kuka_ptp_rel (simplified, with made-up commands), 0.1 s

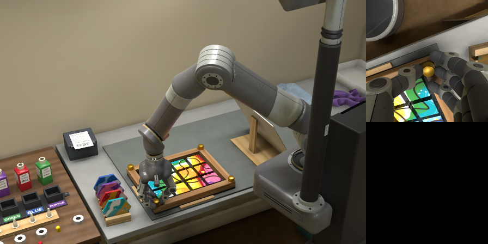R joints -59 48 -27 108 27 39 -57, 473 304 71, 0 0 -100, 59 81 -1, 19, tips 0 -19 175, 30 13 176, 0 23 179, -30 13 176. Torso joints 838. Base. Camera -825 1214 1363, 67 -53 -52, -63 -78 -1

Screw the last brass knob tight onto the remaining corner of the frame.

PTP_REL {A1 -3.04, A2 1.23, A3 -3.75, A4 0.45, A5 4.76, A6 1.52, A7 8.55}
GRIP(3.4)
